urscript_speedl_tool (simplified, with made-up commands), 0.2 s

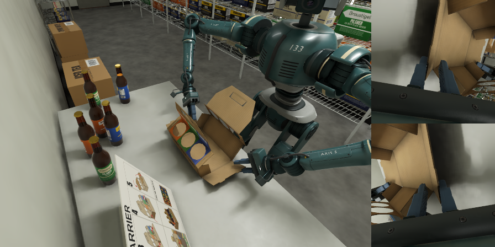R 43 660 807, 13 64 -76, -33 75 57, 22. L 215 658 510, -62 65 45, -35 -74 58, 22. Base. Camera 1507, 1 65 76, 100 -1 0

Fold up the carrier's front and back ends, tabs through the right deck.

right: speedl(in_tool([-0.001, 0.003, -0.033, 0.00, 0.00, 0.00]), a=5)
right: rq_move(197)
left: speedl(in_tool([0.000, -0.002, -0.033, 0.00, 0.00, 0.00]), a=5)
left: rq_move(197)
set_base([0.000, 0.000, 0.00])
